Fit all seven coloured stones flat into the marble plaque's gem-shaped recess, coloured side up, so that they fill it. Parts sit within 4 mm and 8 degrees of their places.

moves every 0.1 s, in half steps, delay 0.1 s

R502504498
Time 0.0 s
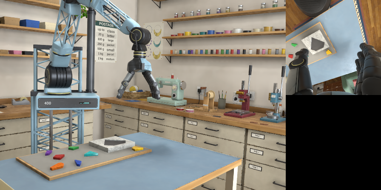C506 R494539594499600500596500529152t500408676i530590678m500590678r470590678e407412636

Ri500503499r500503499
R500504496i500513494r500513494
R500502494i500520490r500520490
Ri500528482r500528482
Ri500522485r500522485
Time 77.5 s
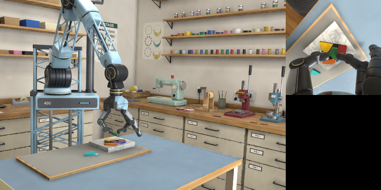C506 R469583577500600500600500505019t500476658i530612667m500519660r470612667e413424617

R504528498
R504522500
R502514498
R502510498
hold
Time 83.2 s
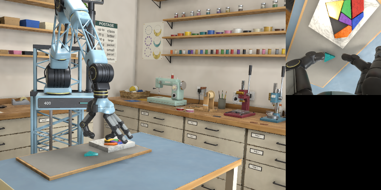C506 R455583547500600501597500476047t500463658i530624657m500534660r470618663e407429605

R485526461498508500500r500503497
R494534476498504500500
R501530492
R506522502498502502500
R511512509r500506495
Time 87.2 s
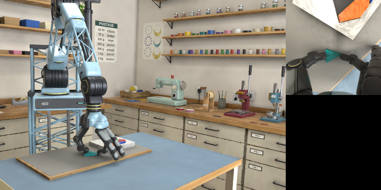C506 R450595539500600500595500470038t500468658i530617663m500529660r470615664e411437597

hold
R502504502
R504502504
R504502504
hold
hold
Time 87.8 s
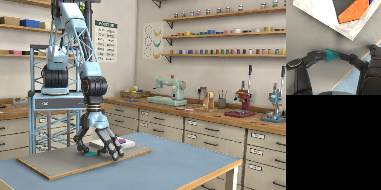C506 R450595539500600500595500470038t500468658i530612666m500529660r470612667e411437598

R504496500
R504488500
R502476500
R502466502500498500500
R504462506500488500500
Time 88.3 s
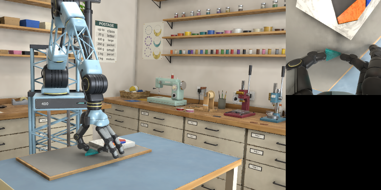C506 R451592539500600500595500470038t500468658i530612666m500529660r470612667e410435599

R507464512500474500500
R509470519500458500500
R510478527500446502500
R512488533500432502500
R515498537502422502500
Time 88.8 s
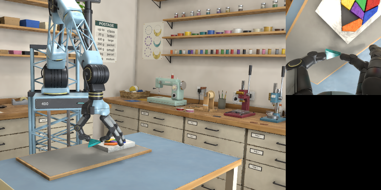C506 R452583543500600499600500499038t500468658i530612666m500529660r470612667e405430604

R517502537502420500500
R515504537500422500500
R514504535500424500500
R514504535500428500500
R514504529500432500500
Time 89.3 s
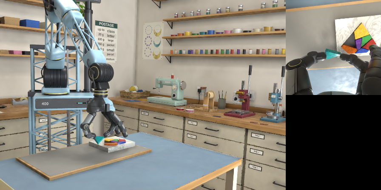C506 R455582554500600500574500567038t500468658i530612666m500529660r470612667e399429603

R512504529500436500500
R512504527502442500500
R512504525502446500500
R512504525500450500500
R510504523500454500500
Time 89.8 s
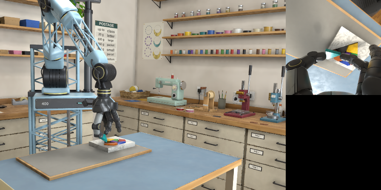C506 R458582561500600500524500597038t500468658i530612666m500529660r470612667e394429601

R511504519500458500500
R509504517500460502500
R509504517500464502500
R507502516500470500500
R507502514500474500500
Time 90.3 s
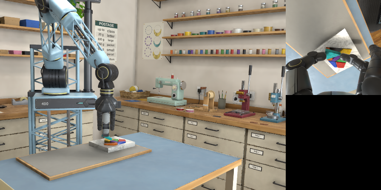C506 R460582567500600500485500599038t500468658i530612666m500529660r470612667e392430599

R507502510500478500500
R507504508500482500500
R504508506500486500500
R502518504500490500500e484498499
R502530502500492500500e489504493
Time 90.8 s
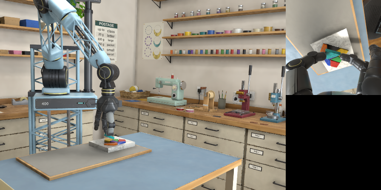C506 R461582570500600499465500594038t500468658i530612666m500529660r470612667e391430599

R504530500e487506491
R504524500e485504493
R502516498e482500499
R502510498e480496501
R502508498e478494502
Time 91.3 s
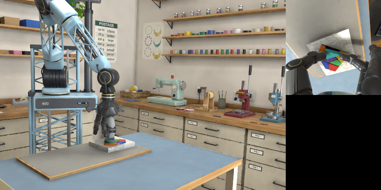C506 R461588570500600499462500592038t500468658i530612666m500529660r470612667e393433596

Re478494502
hold
hold
hold
hold
hold
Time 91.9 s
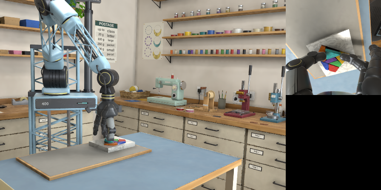C506 R461588570500600499462501593038t500468658i530612666m500529660r470612667e393433596

R502504500502500496500
R502504498505500490500
R500502496507498483500
R498504494508498477500
R496504494510498471500
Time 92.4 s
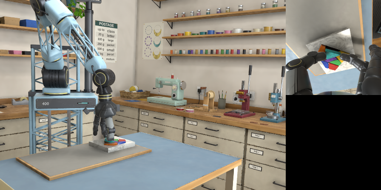C506 R461588571509600503461501592038t500468658i530612666m500529660r470612667e388434594

R495504492512500469500
R495504490510500473500
R495504490508498477500
R500504496507498483500
R502502500505500490500
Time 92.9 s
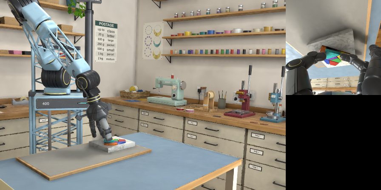C506 R460588569531594511461502592038t500468658i530612666m500529660r470612667e366441586

R506504504502500494500
hold
hold
R502504498502500500500
hold
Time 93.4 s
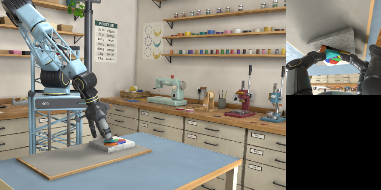C506 R460588570535593512461503592038t500468658i530612666m500529660r470612667e361443585

hold
hold
hold
R502504500
hold
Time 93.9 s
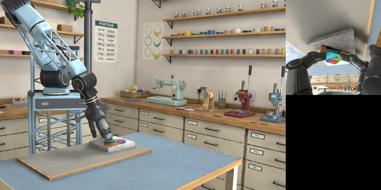C506 R460588570535593513461502592038t500468658i530612666m500529660r470612667e361444584

R504504502
hold
hold
R502504502
R502506504
hold
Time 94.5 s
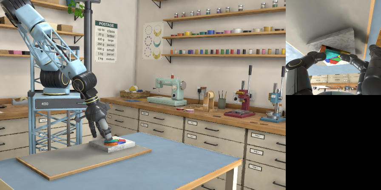C506 R460588570535593513461502592038t500468658i530612666m500529660r470612667e361444584

R504506502
R504506500
R502508500
R502510500
hold
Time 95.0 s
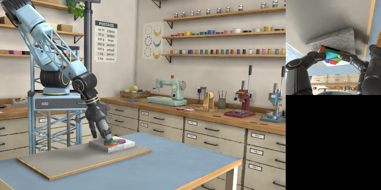C506 R461589570535593513461502592038t500468658i530612666m500529660r470612667e362444584

R504506502
hold
R502504500
Ri500500501m500497499
R502504500t500501500i500500501m500499500
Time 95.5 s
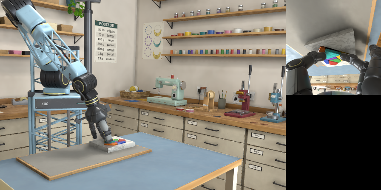C506 R461590570535593513461502592038t500468658i530612666m500529660r470612667e362444584

Rt500499500i500499500m500501500
Ri500499500
Rt500498500m500502500
Rt500496500i500506496m500504500r500505496
Ri500509493m500504500r500509494
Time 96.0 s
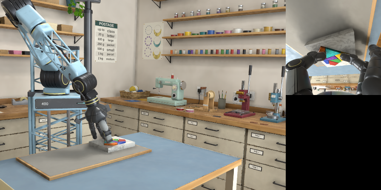C506 R461590570535593513461502592040t500467658i530611667m500530660r470612667e362444584

Ri500510492r500510493
Ri500508494r500507494
Ri500505496m500501500r500504497
Rr500503497
Rr500503497
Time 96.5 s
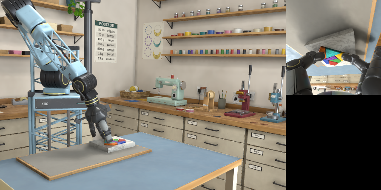C506 R461590570535593513461502592047t500464658i530624657m500534660r470621661e362444584

Ri500504496r500504496
Ri500505496r500505496
Rr500503497
R502504500i500504496r500504496
Ri500501499r500501499
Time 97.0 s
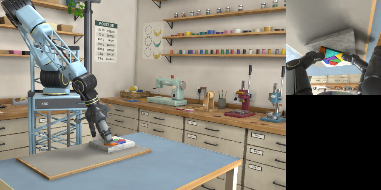C506 R461590570535593513461502592047t500464658i530623658m500534660r470624658e362444584

hold
R502504500
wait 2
R502498500
R502490500t500498502m500502502
R502476500t500495508m500506508
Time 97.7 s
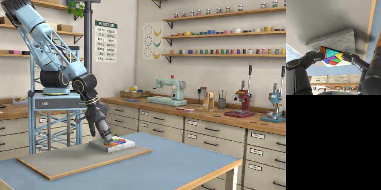C506 R460589570535593513461502592047t500463658i530625657m500534660r470625657e362444584

R502462500t500492512m500509513
R502444502498500504500t500489515m500509514
R504430504497500508500t500489511m500510510e476450554
R506422506495500516500t500489506m500509505
R507424508494500523500
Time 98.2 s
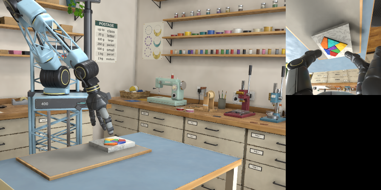C506 R460574571531594511461502592075t500450675i530624657m500548677r470625657e360436592

R509430509490500529500
R511440509488500531500
R511454507490500531500
R506468506492500527500t500501500
R504482502495500518500
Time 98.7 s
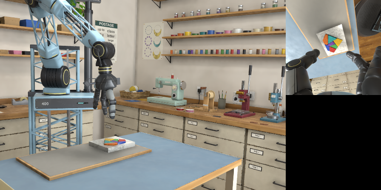C506 R461557573507600502461501592085t500444676i530624657m500553678r470625657e374422608

R502492496497500510500
hold
hold
hold
R495504490
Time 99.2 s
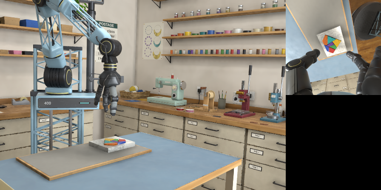C506 R462555574500600499460501592084t500445676i530624657m500553678r470625657e377420610

hold
R502504496
R504504496
R504504498
R506502502
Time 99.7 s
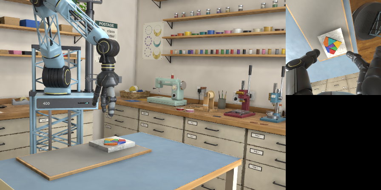C506 R460555571501600500460500592084t500445676i530624657m500553678r470625657e377420610

hold
hold
hold
hold
hold
